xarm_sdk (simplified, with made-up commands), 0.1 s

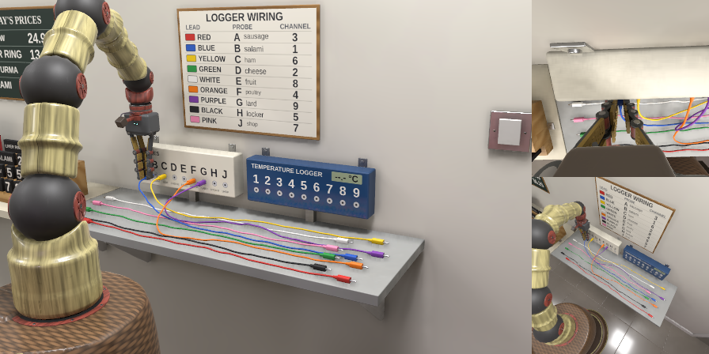R 625 289 96, 1 1 -100, -1 -100 -1, 11. Base. Camera -636 -837 549, 83 48 -28, 49 -87 -3
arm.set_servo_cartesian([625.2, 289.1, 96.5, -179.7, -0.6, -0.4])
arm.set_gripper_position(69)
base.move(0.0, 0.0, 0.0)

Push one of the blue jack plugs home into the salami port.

arm.set_servo_cartesian([629.2, 289.1, 96.7, -179.7, -0.7, -0.4])
arm.set_gripper_position(0)
base.move(0.0, -0.2, 0.0)
